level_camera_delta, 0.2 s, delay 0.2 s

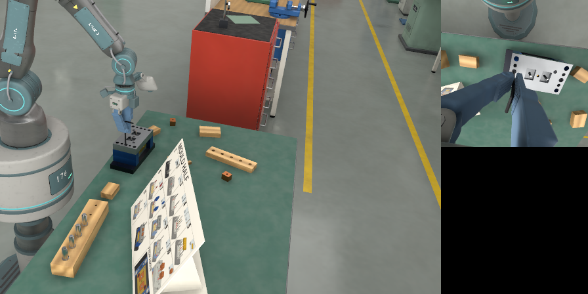R -252 769 1277, 0 100 -2, 37 2 93, 4. Base. Camera 924, 6 53 84, 99 -11 0

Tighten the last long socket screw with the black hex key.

R499500499500392501496 B500500500
